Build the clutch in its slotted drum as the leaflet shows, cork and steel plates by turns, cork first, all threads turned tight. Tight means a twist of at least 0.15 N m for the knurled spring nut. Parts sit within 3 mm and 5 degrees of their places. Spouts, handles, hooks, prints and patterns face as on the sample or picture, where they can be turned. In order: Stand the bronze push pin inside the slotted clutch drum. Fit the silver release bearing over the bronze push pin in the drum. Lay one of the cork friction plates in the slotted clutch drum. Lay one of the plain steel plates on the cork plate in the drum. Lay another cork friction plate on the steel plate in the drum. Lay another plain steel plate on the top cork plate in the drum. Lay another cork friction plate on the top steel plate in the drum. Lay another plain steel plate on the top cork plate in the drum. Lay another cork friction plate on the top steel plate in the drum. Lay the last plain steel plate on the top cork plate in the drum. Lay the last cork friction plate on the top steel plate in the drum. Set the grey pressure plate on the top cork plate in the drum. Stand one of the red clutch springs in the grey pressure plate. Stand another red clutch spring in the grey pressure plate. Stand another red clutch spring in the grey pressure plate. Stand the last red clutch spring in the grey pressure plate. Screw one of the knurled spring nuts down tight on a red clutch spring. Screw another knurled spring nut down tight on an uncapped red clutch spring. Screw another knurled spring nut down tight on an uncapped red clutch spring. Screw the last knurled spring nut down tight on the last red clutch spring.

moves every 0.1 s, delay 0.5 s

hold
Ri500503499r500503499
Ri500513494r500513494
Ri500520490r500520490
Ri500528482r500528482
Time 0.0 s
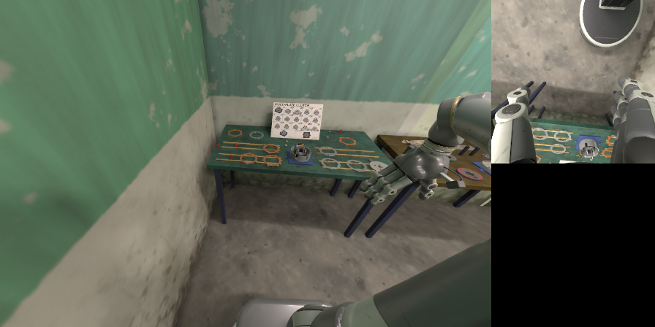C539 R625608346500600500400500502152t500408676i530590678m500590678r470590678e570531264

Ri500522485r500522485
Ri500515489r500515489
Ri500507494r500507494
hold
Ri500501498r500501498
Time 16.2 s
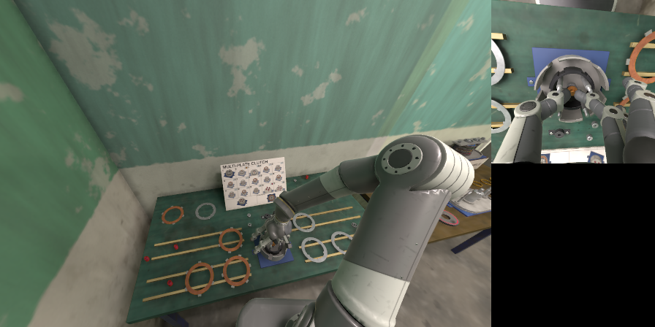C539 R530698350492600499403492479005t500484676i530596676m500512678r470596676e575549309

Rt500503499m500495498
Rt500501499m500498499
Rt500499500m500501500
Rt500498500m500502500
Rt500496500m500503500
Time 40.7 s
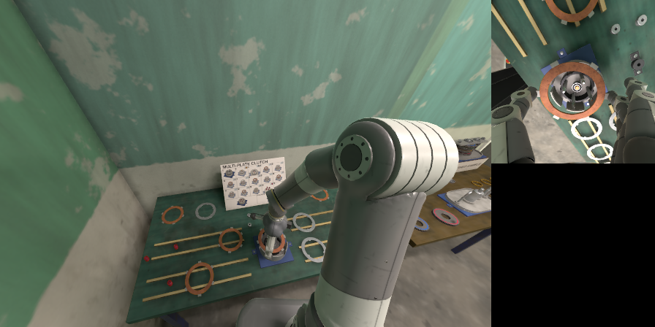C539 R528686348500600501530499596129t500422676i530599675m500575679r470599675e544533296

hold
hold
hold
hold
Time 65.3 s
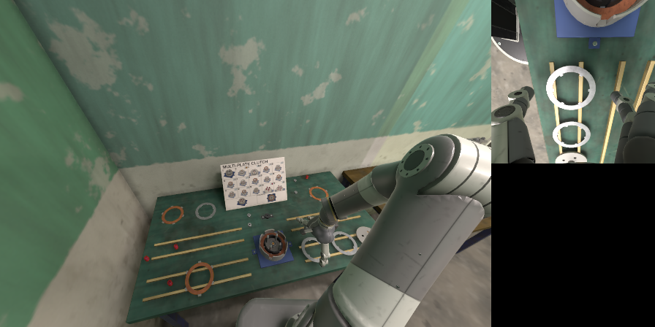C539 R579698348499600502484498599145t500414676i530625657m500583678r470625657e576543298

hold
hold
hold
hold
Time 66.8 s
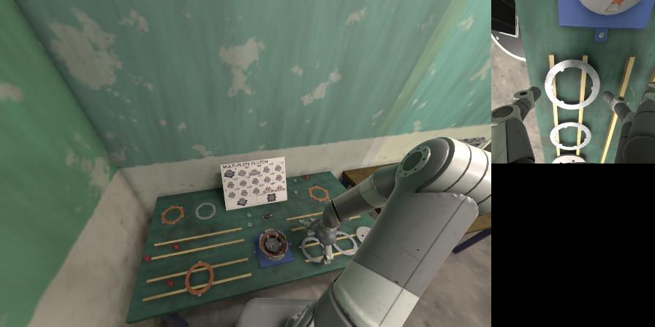C539 R582702348500600501481499598114t500428676i530625657m500565678r470625657e578545301

R500505500t500502500i500500499m500502500r500500499
R500503500t500500499i500502498m500514500r500502498
Rm500512500
Rm500512500
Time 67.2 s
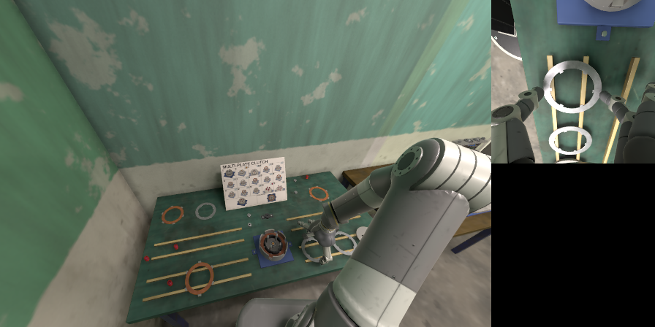C539 R582706348500600501481499598102t500433676i530625657m500559678r470625657e579547304

Rm500510500
Rt500506500m500496500
Rt500514500m500488500
Rt500513500
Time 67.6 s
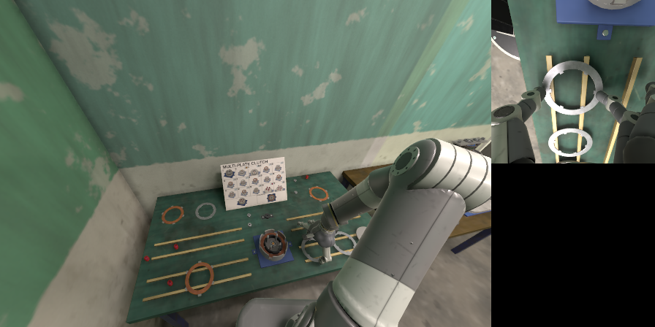C539 R582707348500600502481498598095t500437676i530625657m500555678r470625657e579548305

Rt500509500m500499500
hold
Rt500495500i500499501m500495500r500499501
Rt500498500i500494505m500489500r500494505
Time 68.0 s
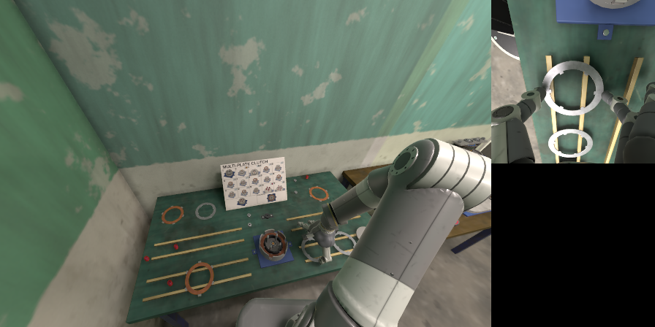C539 R582707348500600501481499598097t500440676i530625656m500561678r470625657e579548305

Rt500501500i500493506m500484500r500493506
Ri500493506r500493506
Ri500492506r500492506
Ri500492506r500492506
Ri500492506r500492506
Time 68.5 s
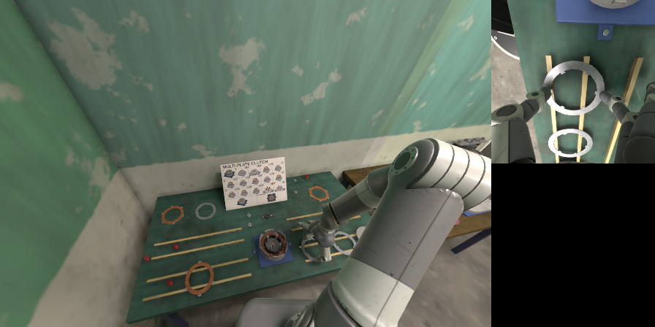C539 R582707348500600501481499598090t500446676i530625657m500560678r470625657e579548305

Ri500492505r500492505
Ri500492505r500492505
Ri500492505r500492505
R499497499i500492505r500492504
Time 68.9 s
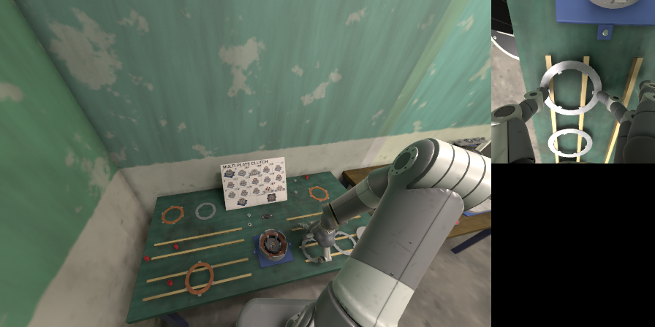C539 R582707348500600502481498598090t500442676i530617663m500555678r470617664e579548305

R498491499500501501500
R494480500500502500500
R488472501500503500500i500499500r500496502
R475466502500506500500
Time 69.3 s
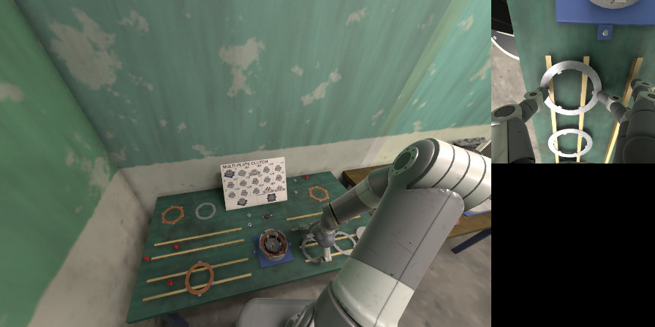C539 R582707348500600502481498598090t500442676i530607670m500555678r470607670e579548305

R466464502499510500500
R460466503499511500500i500498501r500498501
R456471503499512501500
R453479503499513501500
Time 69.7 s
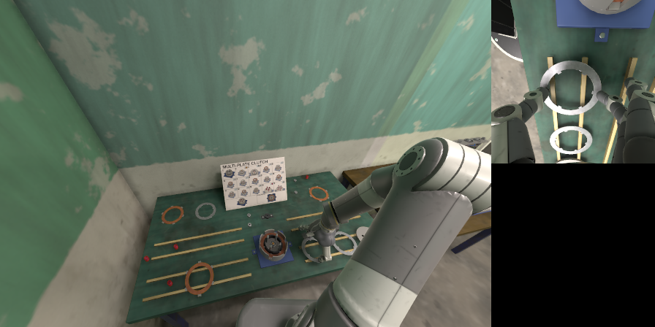C539 R581703348500600502483498599090t500442676i530599675m500555678r470599675e577546302

R451487503499514501500
R450495503500514501500
R453500503500513500500e486500508
R461503502499510500500e491502510
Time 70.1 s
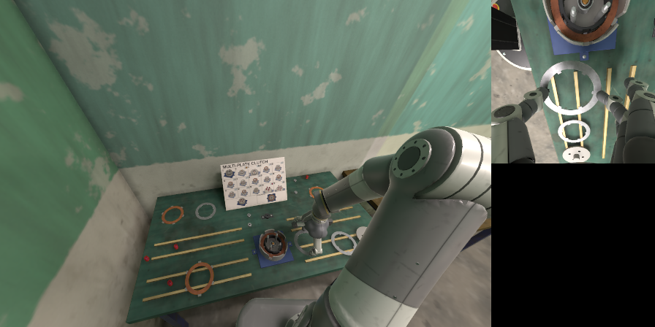C539 R565686349501600501498499600090t500441676i530598675m500555678r470595676e561534292

R471504502499508501500
R481504501500505501500
R489503501500503501500
R495501500
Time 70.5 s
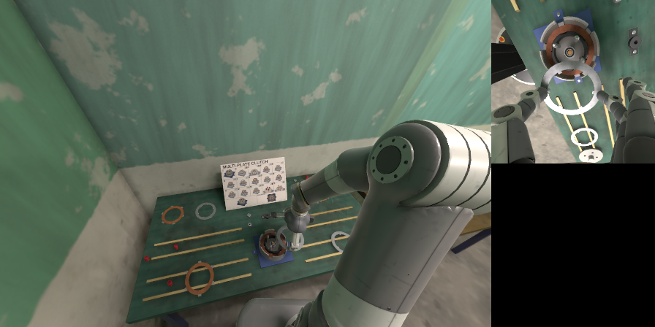C539 R546681350500600501517499599092t500440676i530597676m500555678r470595676e553532291

hold
R500500500
hold
hold
